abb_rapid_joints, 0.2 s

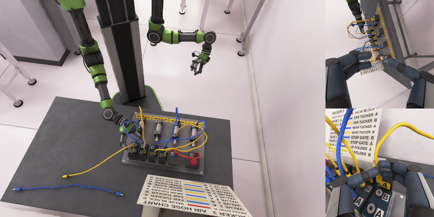R joints 3 4 69 104 -40 -22, 683 -184 142, 99 -8 -7, -7 -100 5, 0, tips 0 -9 126, 12 5 132, -12 9 130. L joints 54 -11 112 31 -102 -114, 374 330 182, 50 -78 -38, 0 44 -90, 31, tips 0 24 129, 12 -24 130, -12 -24 130. Torso joints 751. Base. Camera 1018 -181 1073, -46 22 -86, 39 92 2
T_ROB_R: MoveAbsJ [2.6,3.5,68.8,104.4,-39.7,-22.0], vmax, fine, tool0;
T_ROB_R: g_MoveTo 0.0;
T_ROB_R: Set_thumb [0.0,-8.8,126.4];
T_ROB_R: Set_index [11.5,4.7,131.8];
T_ROB_R: Set_middle [-11.5,8.6,130.1];
T_ROB_L: MoveAbsJ [54.3,-10.6,112.4,30.6,-102.1,-113.7], vmax, fine, tool0;
T_ROB_L: g_MoveTo 30.7;
T_ROB_L: Set_thumb [0.0,24.3,129.4];
T_ROB_L: Set_index [11.5,-23.6,130.2];
T_ROB_L: Set_middle [-11.5,-23.6,130.2];
Set_torso [751.0];
Set_base [0.0,0.0,0.0];

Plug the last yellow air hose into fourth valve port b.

T_ROB_R: MoveAbsJ [2.6,3.7,66.5,105.1,-40.2,-24.7], vmax, fine, tool0;
T_ROB_R: Set_thumb [0.0,3.1,119.2];
T_ROB_R: Set_index [11.5,-7.9,122.7];
T_ROB_R: Set_middle [-11.5,-2.4,123.0];
T_ROB_L: g_MoveTo 31.1;
T_ROB_L: Set_thumb [0.0,24.4,129.5];
T_ROB_L: Set_index [11.5,-23.8,130.3];
T_ROB_L: Set_middle [-11.5,-23.8,130.3];
